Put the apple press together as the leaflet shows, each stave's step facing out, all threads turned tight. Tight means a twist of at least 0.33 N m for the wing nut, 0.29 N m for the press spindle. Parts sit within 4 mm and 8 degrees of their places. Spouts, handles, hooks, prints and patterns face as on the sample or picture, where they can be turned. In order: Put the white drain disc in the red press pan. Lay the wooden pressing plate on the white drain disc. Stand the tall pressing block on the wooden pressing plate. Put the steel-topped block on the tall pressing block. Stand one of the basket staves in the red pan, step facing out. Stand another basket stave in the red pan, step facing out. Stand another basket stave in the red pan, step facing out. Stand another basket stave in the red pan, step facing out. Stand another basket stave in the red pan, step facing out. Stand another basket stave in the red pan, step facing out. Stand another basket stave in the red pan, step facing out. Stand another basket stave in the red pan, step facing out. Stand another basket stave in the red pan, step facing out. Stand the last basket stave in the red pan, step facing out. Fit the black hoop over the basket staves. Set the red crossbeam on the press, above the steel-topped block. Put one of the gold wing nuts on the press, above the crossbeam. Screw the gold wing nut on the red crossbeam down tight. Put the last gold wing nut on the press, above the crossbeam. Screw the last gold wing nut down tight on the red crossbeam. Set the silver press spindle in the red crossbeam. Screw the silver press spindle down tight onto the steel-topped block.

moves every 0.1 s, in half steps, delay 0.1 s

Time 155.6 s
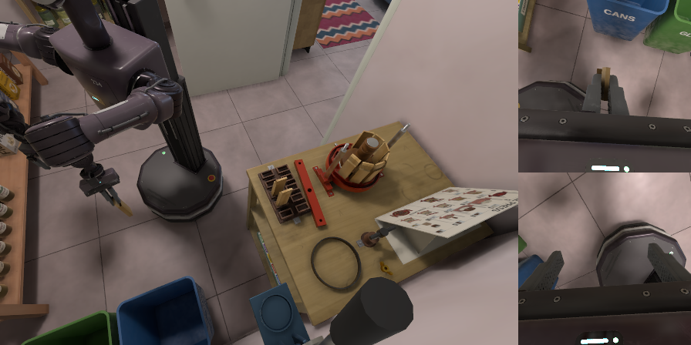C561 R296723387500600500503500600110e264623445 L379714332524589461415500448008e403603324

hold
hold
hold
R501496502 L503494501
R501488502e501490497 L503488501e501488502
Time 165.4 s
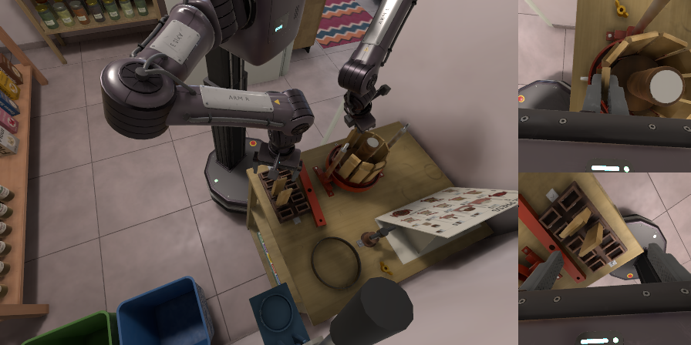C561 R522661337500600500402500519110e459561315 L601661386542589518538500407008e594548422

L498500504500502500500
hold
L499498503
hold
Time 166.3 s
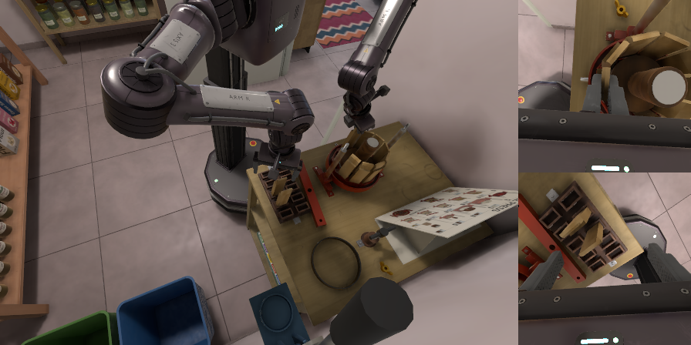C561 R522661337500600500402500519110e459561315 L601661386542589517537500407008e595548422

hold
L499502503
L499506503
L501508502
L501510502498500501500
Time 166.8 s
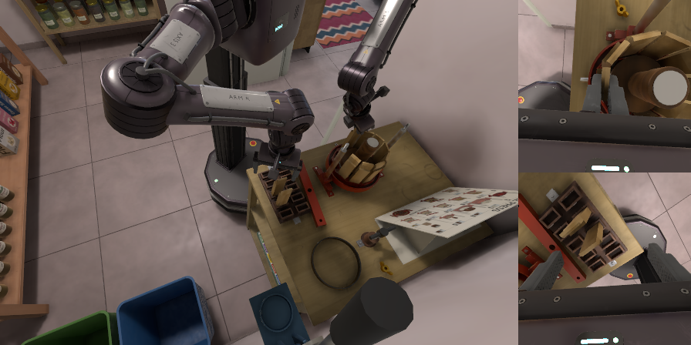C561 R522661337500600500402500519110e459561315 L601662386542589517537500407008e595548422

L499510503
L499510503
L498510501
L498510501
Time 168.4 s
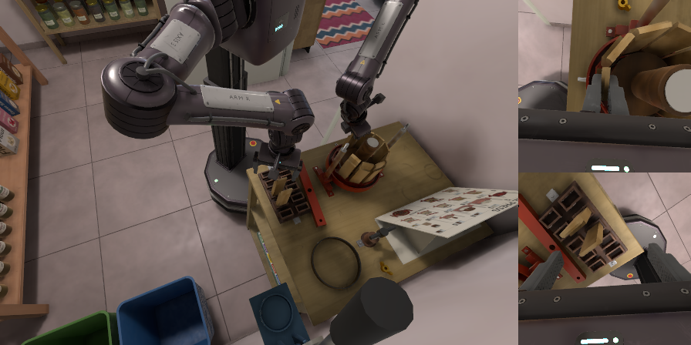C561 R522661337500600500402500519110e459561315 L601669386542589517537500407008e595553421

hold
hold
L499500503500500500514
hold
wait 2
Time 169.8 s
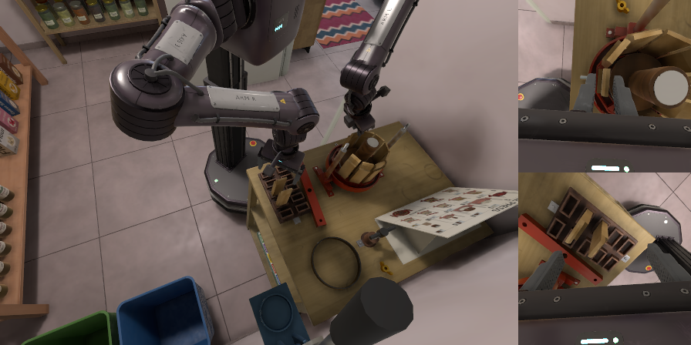C561 R525661338500600500413500549100e463561314 L601661386539591515537500407022e597547425

R520514509499574498460e528502496 L474498581487500532500
R510518505500566500460 L469518596490500528500
R504518502500550500460 L469532603491500523500e562538610
R498520501500528500460 L472540604493498519500e562570624
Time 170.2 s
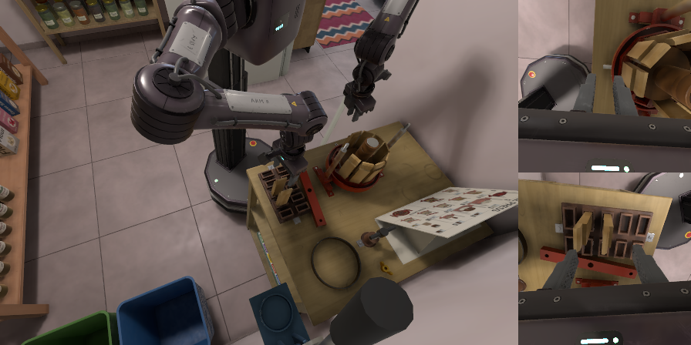C561 R530664339500600500451500587070e469562313 L596660402518598507537500407022e611543446

R499516503500510500465 L475544602493500519500e547586632
R499506503 L475546602493500519500e529590643
L476544599495500515500e508582638
R499498503499500498500 L476544592497500509500e493570621
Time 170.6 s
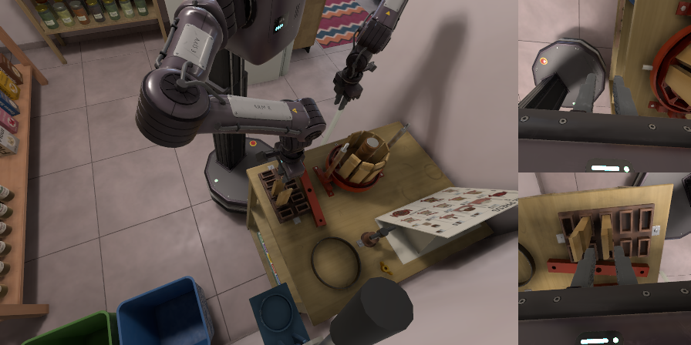C561 R530668339500600500463500593024e470563313 L590669424504600501537500407022e621560476

L481536574e485548591
L486526552
L491516530
hold
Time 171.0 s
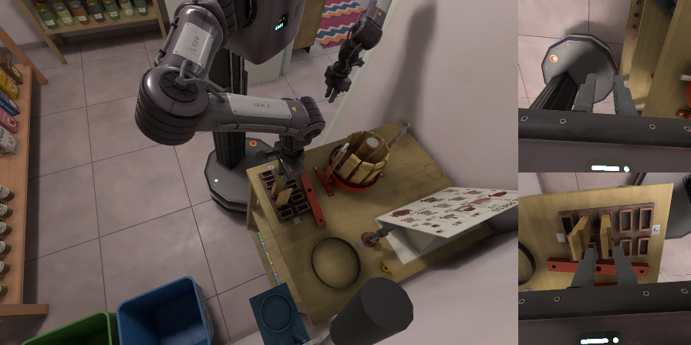C561 R530667340500600500463500593024e470563313 L586677441500600499537500407022e619571497

L499500503
hold
hold
hold
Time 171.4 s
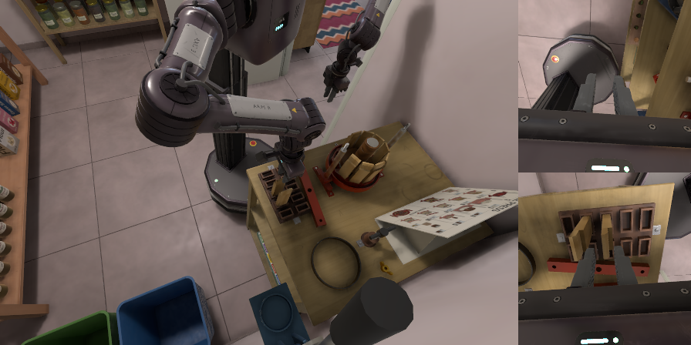C561 R530667339500600500463500593024e470563313 L586678442500600500537500407022e618571498

hold
L499500498
hold
hold
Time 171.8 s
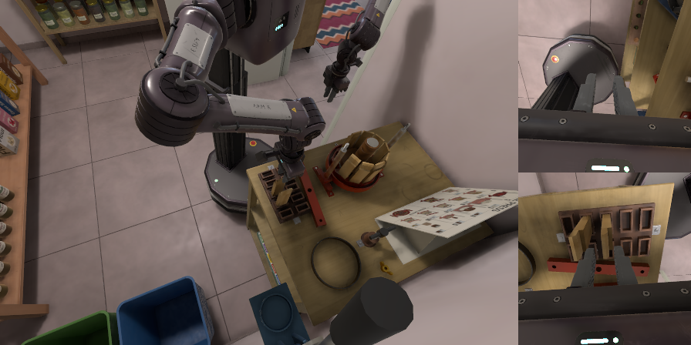C561 R530667339500600500463500593024e470563313 L586678442500600500537500407022e618571498

hold
R494520502
R492542503501502502500e508530497
R494546502e512532497
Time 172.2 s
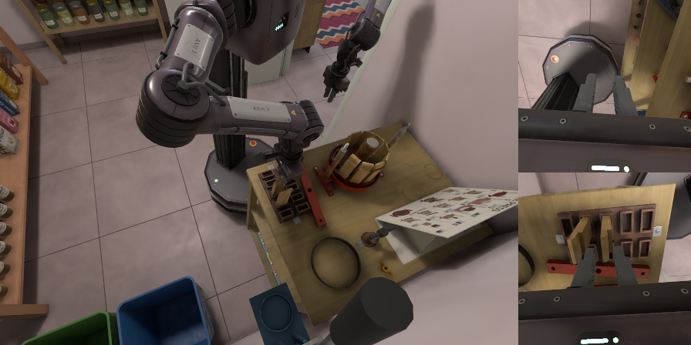C561 R529671339500600500463500593024e470564313 L586678442500600500537500407022e618572498

R497540499500500500476e513522499 Le500502500
R500522500 L498498501
R498508504
hold
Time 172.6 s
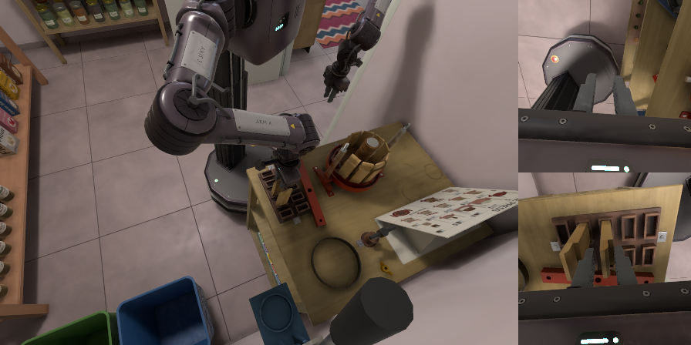C561 R529678339500600500463500593024e472569313 L586678442500600500537500407022e618572498

hold
hold
hold
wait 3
R497498499
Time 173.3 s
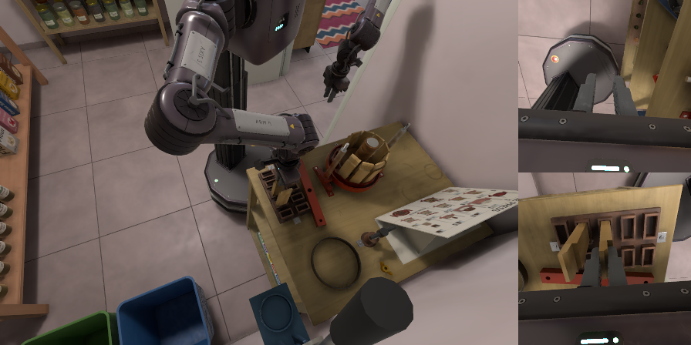C561 R529678340500600500463500593008e472569313 L586678442500600500537500407022e618572498

hold
hold
hold
R498478501
R499456503
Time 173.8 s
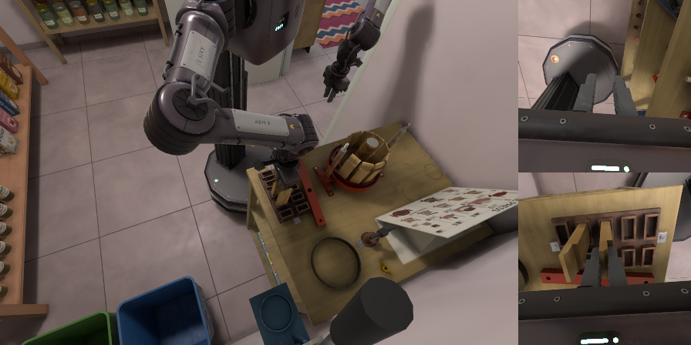C561 R529678339500600500463500593008e472569313 L586678442500600500537500407022e618572498

R502448503
R509450511498498501500
R536454527498488501500
R563458542500478500500
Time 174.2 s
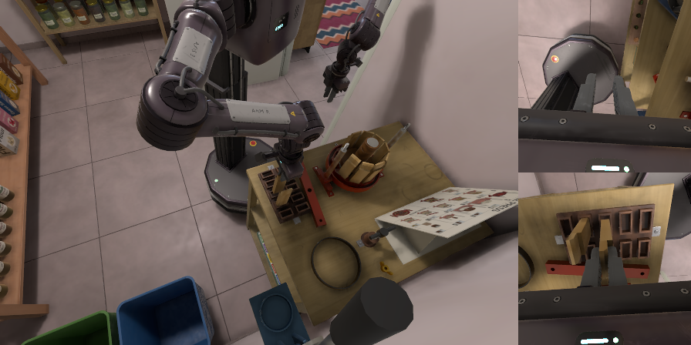C561 R530668340500600500463500593008e470566313 L586678442500600500537500407022e618572498

R584464555500474500500
R595468562500472500500e622478516
R598472567500470500500e624478527
R598476567500468500500e619486537
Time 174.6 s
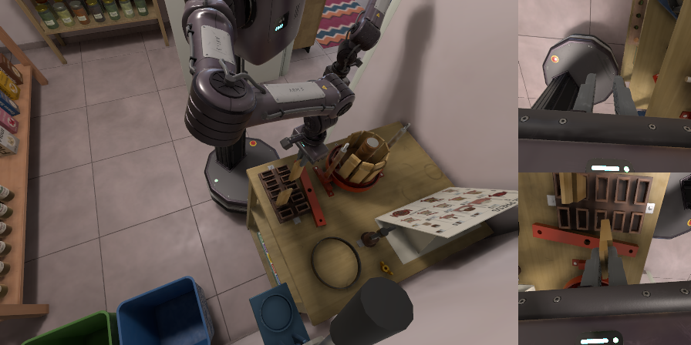C561 R544661349499600500448500586008e491562314 L586678442500600500537500407022e618572498

R597480566502468499500e611492547
R597484566501470497500e609476561
R599490564501470497500e602474570
R600496562499470498500e593490573
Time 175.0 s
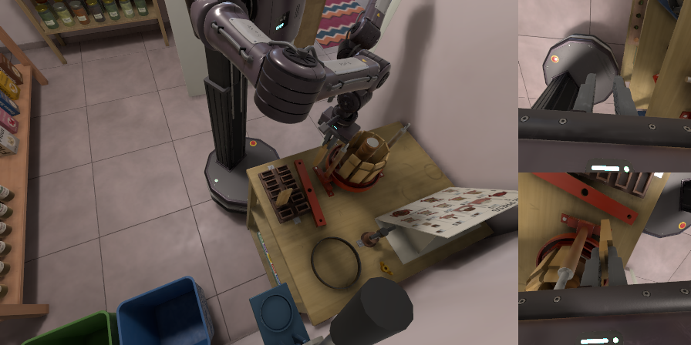C561 R569656365499600500428499569008e517557324 L586678442500600500537500407022e618572498

R589508557500476500500e579506570
R573522546502482499500
R542530525
R514532507
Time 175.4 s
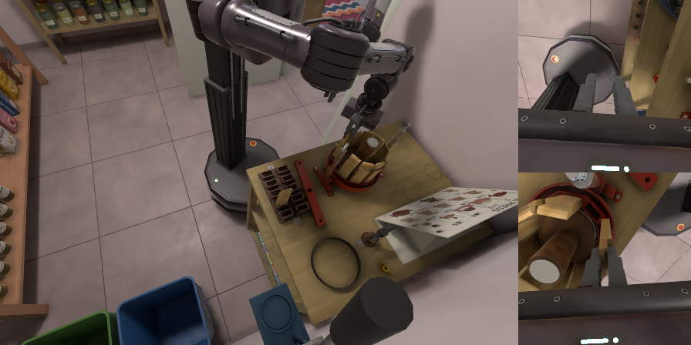C561 R590658378499600500416499554008e534558340 L586678442500600500537500407022e618572498

R499520498499500498500
hold
R496500500
hold
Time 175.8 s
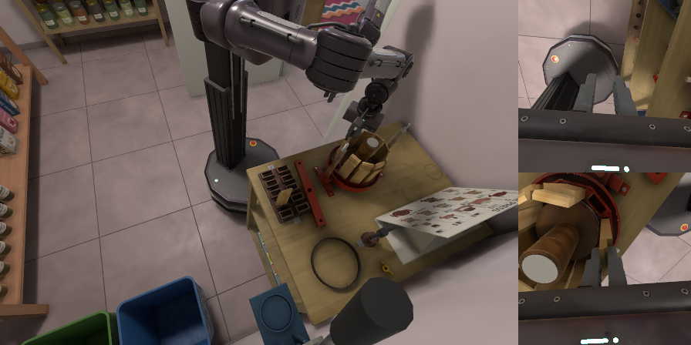C561 R592663379500600499415500553008e537560342 L586678442500600500537500407022e618572498

hold
hold
R496498498
R495498496
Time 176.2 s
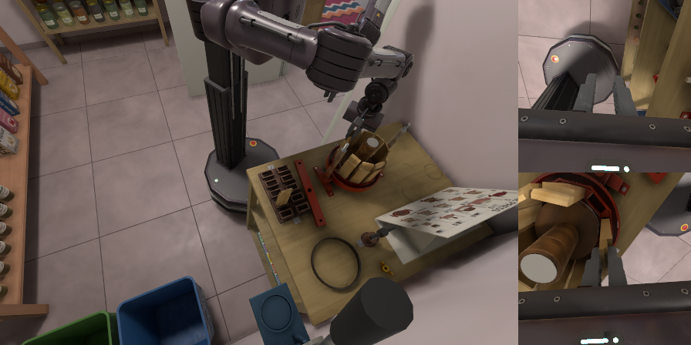C561 R592663379500600499415500553008e537561342 L586678442500600500537500407022e618572498

hold
hold
hold
R496500500
R496506498
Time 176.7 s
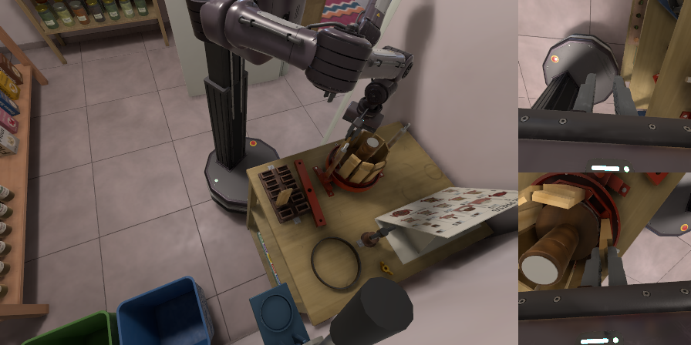C561 R592663379500600499415500553008e537561342 L586678442500600500537500407022e618572498

R495510496502500499500
R496510498
R496508498
R497508499
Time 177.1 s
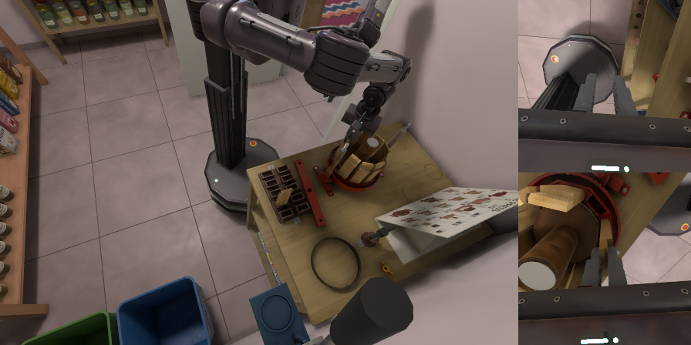C561 R592665378500600500415500553008e536562341 L586678442500600500537500407022e618572498

R497510499
R497510499
R497510499
R497510499
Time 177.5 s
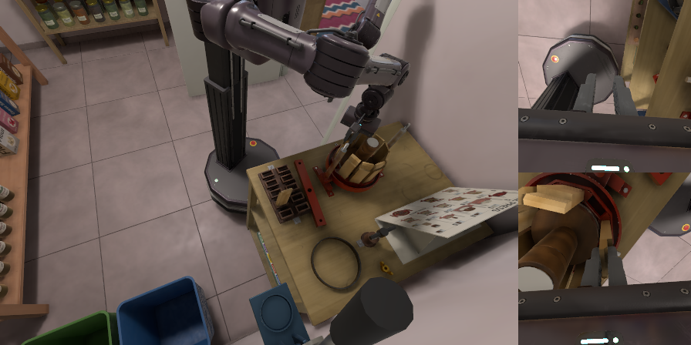C561 R592667378500600500415500553008e537563341 L586678442500600500537500407022e618572498

R496510500
R496508500
R497498499
hold
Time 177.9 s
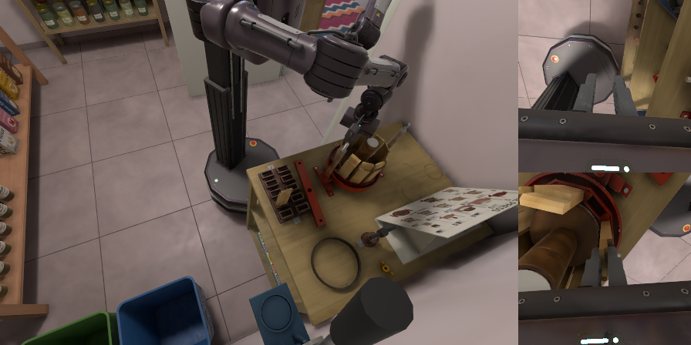C561 R592669378500600500415500553008e537564342 L586678442500600500537500407022e618572498

hold
hold
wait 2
R496498500500500500514
hold
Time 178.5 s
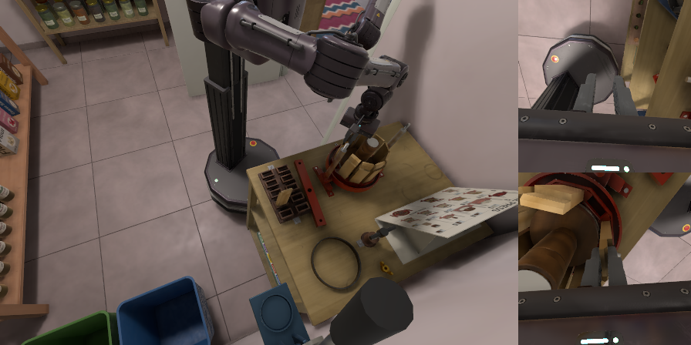C561 R592669378500600500415500553008e537564342 L586678442500600500537500407022e618572498

hold
hold
hold
hold
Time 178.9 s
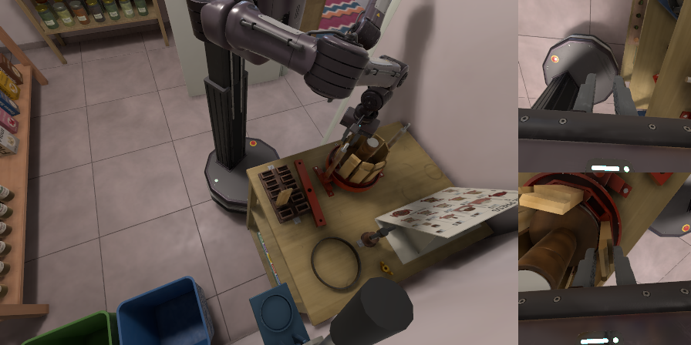C561 R592669378500600500415500553022e537564342 L586678442500600500537500407022e618572498

hold
R497484499
R496464498
R490454495500502500500
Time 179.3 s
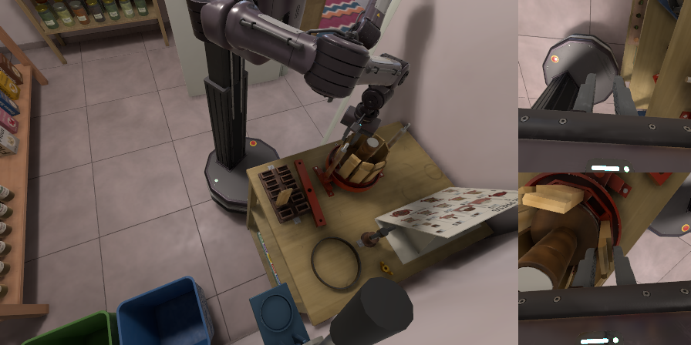C561 R592666378500600500415500553022e537563342 L586678442500600500537500407022e618572498

R476454489500506500503
R448462474500514500500
R419472460500520500500
R401482447500524500500
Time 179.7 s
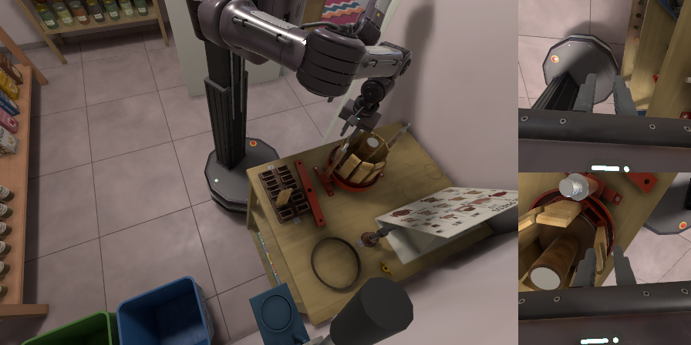C561 R584657374500600500420500560022e531558336 L586678442500600500537500407022e618572498

R397488440500526500500
R402494433501526502500
R408498424501526502500
R415504417500526500500e395500459
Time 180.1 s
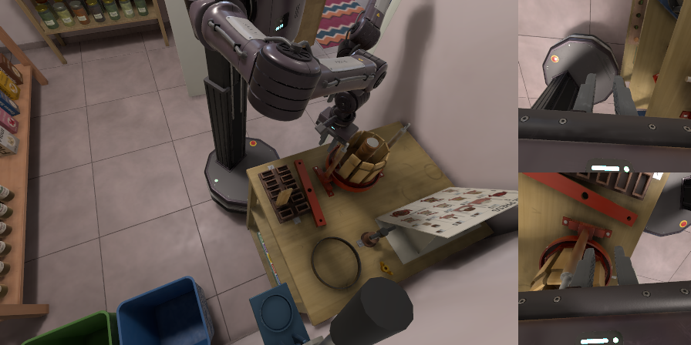C561 R562655360500600501433500574025e511556321 L586678442500600500537500407022e618572498

R419512412500526500500e397506469
R420522414501526502500e397512477
R420528414500526500500
R428528423498524501500
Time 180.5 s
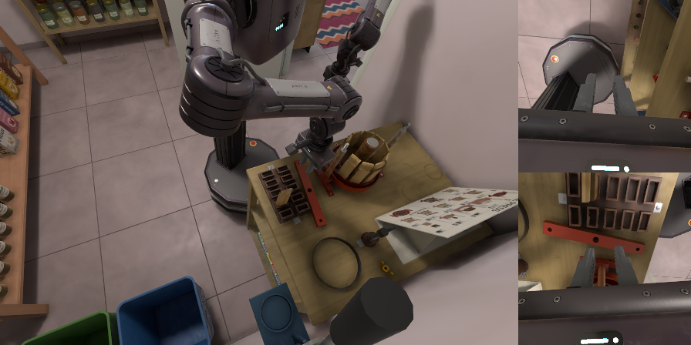C561 R545659341500600501449499586025e487558314 L586678442500600500537500407022e618572498

R438530433498520501500
R459530455498514501500
R480530480498508501500
R494520494500504500500
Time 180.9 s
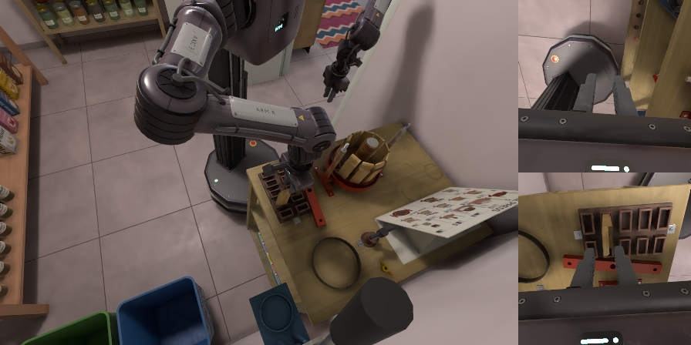C561 R533666328500600501461499592025e470562313 L586678442500600500537500407022e618572498

hold
hold
R498498504
hold
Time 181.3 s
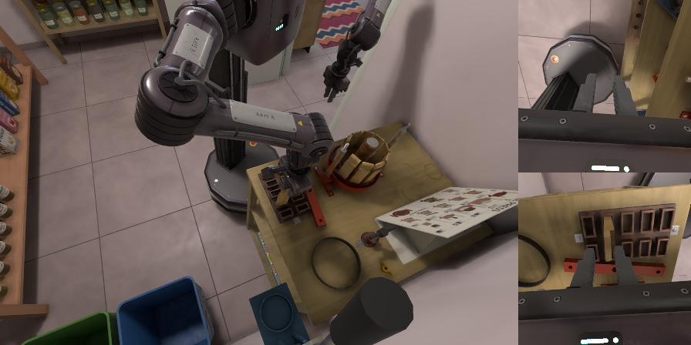C561 R533668328500600501462499593025e470563313 L586678442500600500537500407022e618572498

hold
hold
R500498504
hold
hold
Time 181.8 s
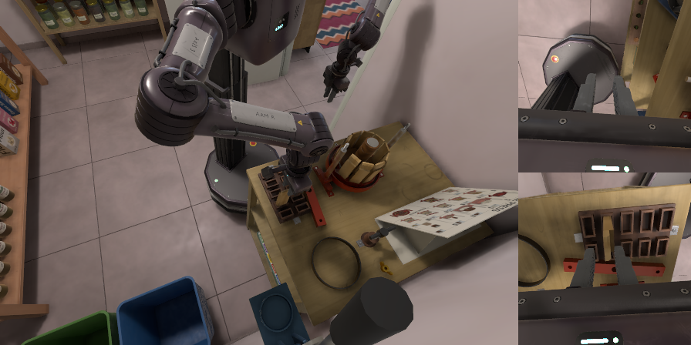C561 R533667328500600501462499593025e470563313 L586678442500600500537500407022e618572498

R499520506
R498542508498502501500
R497548507
R499538503499500498475e512524497
